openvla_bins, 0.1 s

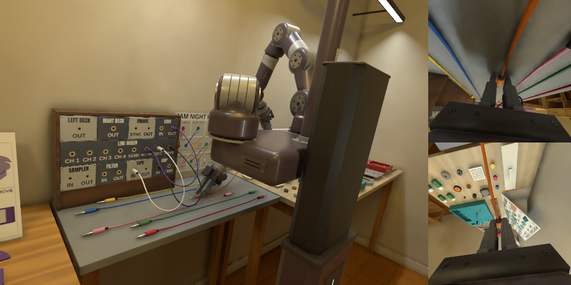R 279 -69 1259, 38 72 59, -66 -24 72, 12. L -61 220 1045, -57 78 -26, 65 24 -72, 18. Base. Camera 456, 12 -97 -21

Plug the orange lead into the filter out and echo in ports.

128 128 128 128 128 128 1 128 128 128 128 128 128 1 128 128 128
